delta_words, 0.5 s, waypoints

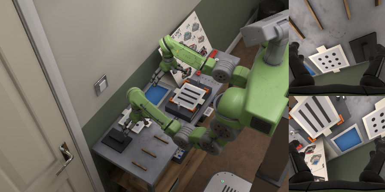R 36 1380 1291, 1 100 0, -91 1 -42, 126, tips 18 -96 131, 18 96 133, -18 96 133, -18 -96 133. L -129 1469 1034, 1 100 1, -86 1 -50, 126, tips 18 96 131, 18 -97 132, -18 -97 132, -18 96 132. Base. Camera 1562, -6 76 65, 100 7 0

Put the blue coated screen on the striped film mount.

R left 83 down 60 away 25 ccw 31t500500500i500500500m500500500r500500500 L left 109 down 11 near 25 ccw 21t500500500i500500500m500499499r500500500 B500500500
